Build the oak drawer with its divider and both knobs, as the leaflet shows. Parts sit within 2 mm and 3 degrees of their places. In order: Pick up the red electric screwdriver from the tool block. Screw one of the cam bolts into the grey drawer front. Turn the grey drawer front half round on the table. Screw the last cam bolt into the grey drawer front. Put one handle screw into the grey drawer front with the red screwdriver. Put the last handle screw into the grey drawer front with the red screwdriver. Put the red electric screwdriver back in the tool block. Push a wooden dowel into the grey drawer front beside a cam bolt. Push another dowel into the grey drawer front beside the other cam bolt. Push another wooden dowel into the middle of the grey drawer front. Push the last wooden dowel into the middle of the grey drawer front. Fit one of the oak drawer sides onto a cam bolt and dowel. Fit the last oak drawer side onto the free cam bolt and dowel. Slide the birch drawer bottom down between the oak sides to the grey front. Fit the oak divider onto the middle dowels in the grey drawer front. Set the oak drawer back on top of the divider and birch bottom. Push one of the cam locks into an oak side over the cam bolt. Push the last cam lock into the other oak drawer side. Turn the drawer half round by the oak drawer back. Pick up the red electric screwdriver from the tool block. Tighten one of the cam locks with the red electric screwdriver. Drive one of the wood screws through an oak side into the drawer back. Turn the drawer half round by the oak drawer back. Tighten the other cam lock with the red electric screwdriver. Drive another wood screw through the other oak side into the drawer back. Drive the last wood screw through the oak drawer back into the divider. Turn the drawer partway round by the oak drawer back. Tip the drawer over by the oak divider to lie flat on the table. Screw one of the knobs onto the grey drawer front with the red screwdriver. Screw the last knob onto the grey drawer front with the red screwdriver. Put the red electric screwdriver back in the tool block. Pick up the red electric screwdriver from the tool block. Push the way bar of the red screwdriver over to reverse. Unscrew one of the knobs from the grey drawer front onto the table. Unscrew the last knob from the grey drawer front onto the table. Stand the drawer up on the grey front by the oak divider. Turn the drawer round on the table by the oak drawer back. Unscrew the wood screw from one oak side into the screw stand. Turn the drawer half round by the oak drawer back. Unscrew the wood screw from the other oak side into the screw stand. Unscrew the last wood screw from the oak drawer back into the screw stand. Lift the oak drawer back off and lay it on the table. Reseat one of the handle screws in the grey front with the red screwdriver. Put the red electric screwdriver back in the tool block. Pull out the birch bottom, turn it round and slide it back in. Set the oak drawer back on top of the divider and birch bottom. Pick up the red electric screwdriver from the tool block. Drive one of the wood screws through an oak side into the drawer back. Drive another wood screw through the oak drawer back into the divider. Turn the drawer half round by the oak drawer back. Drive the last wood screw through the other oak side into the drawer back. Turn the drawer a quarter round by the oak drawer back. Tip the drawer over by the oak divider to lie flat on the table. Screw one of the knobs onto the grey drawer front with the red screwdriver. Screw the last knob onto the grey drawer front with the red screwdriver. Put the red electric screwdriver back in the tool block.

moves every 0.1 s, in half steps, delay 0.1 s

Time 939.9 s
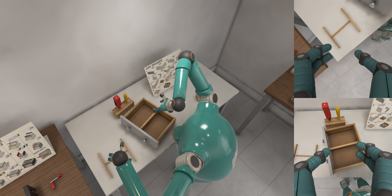C554 R512751419460576551578499563056t500463645i512536647m488536647e552689459 L454768340484593532597521488049t500534646i512467647m488468647e506730261

R488508507501500502500t500499501i500501500m500501500
R474522516503498505500
R452542530508498508500t500499500
R431556539513496513500
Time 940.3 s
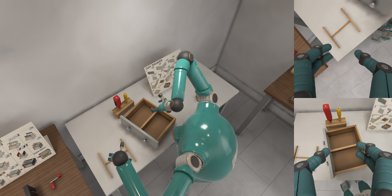C554 R510753420458575551578500563057t500462646i512537647m488537647e551690460 L454768340484593532597521488049t500534646i512467647m488468647e506729261

R420566545517496514500e457534500
R419568547517496514500e455538498
R417568548517496516500e453544499
R417568548517496516500e453546499
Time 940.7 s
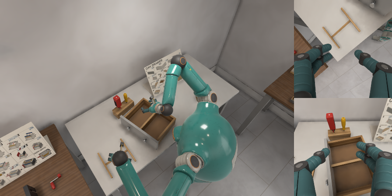C554 R491768431450563559576500565058t500462645i512537647m488537647e542698461 L454768340484593532597521488049t500534646i512467647m488468647e506730261

R416570550517496516500e452552495
R414570550517494516500
R414572550517494516500
R415570548517496516500
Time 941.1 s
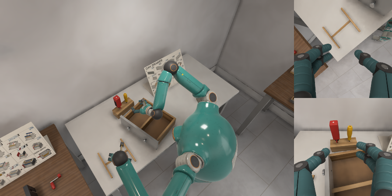C554 R473783442442549565574500567058t500462645i512537647m488537647e532709460 L454768340484593532597521488049t500534646i512467647m488468647e506730261

R415570548517496516500
R417568548517496516500e462566487
R419566547515496516500
R424562544515496516500
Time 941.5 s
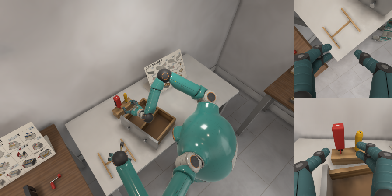C554 R455797453436534568573500569058t500462645i512537647m488537647e522724458 L454768340484593532597521488049t500534646i512467647m488468647e506730261

R443548532512496511500
R464528520506496508500
R484510508
hold
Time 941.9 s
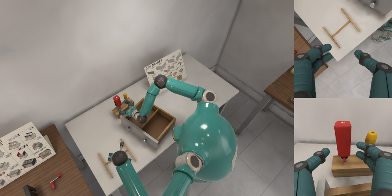C554 R444805459432524569571500570058t500462645i512537647m488537647e517736456 L454768340484593532597521488049t500534646i512467647m488468647e506729261

R500500500
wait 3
R494500507
R486502515500502500500
R477506528
